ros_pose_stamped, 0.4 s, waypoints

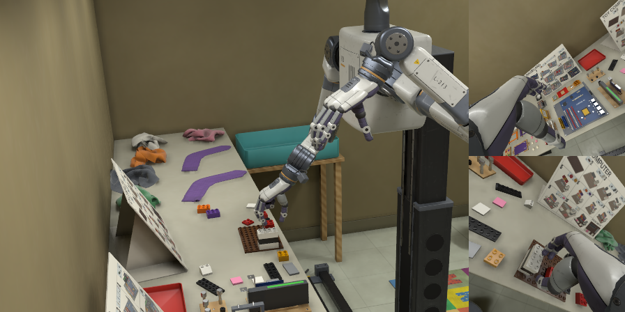R 355 -99 96, 0 0 -100, 100 -6 0, 40, tips 15 19 124, 24 74 125, 6 74 125, -10 40 65, -21 39 59. L 310 450 537, 0 0 -100, -100 0 0, 96, tips 15 12 123, 21 -106 124, 4 -106 125, -13 -107 122, -28 -104 102. Base. Camera 715 1605 948, -14 -93 -34, -98 17 -7
right_pose: {position: {x: 0.3547, y: -0.0994, z: 0.0955}, orientation: {x: -0.728, y: -0.686, z: 0.001, w: 0.001}}
right_gripper: {position: 0.0402}
right_thumb: {thumb_x: 0.0145, thumb_y: 0.0192, thumb_z: 0.1239}
right_index: {index_x: 0.0237, index_y: 0.0744, index_z: 0.1255}
right_middle: {middle_x: 0.0065, middle_y: 0.0744, middle_z: 0.1248}
right_ring: {ring_x: -0.0099, ring_y: 0.0398, ring_z: 0.0646}
right_little: {little_x: -0.0212, little_y: 0.0389, little_z: 0.0594}
left_pose: {position: {x: 0.3104, y: 0.4504, z: 0.5369}, orientation: {x: -0.707, y: 0.707, z: 0.000, w: 0.000}}
left_gripper: {position: 0.0960}
left_thumb: {thumb_x: 0.0150, thumb_y: 0.0120, thumb_z: 0.1231}
left_index: {index_x: 0.0211, index_y: -0.1057, index_z: 0.1242}
left_middle: {middle_x: 0.0040, middle_y: -0.1062, middle_z: 0.1253}
left_ring: {ring_x: -0.0126, ring_y: -0.1069, ring_z: 0.1215}
left_little: {little_x: -0.0281, little_y: -0.1044, little_z: 0.1022}
base: {forward: 0.0000, left: 0.0000, turn_left: 0.000}

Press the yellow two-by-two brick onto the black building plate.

right_pose: {position: {x: 0.3491, y: -0.0229, z: 0.0796}, orientation: {x: -0.725, y: -0.689, z: 0.003, w: 0.001}}
right_gripper: {position: 0.0391}
right_thumb: {thumb_x: 0.0147, thumb_y: 0.0188, thumb_z: 0.1240}
right_index: {index_x: 0.0229, index_y: 0.0751, index_z: 0.1254}
right_middle: {middle_x: 0.0065, middle_y: 0.0751, middle_z: 0.1248}
right_ring: {ring_x: -0.0100, ring_y: 0.0399, ring_z: 0.0660}
right_little: {little_x: -0.0210, little_y: 0.0395, little_z: 0.0587}
left_pose: {position: {x: 0.3106, y: 0.4506, z: 0.5369}, orientation: {x: -0.707, y: 0.707, z: 0.000, w: 0.000}}
base: {forward: 0.0000, left: -0.0002, turn_left: 0.000}
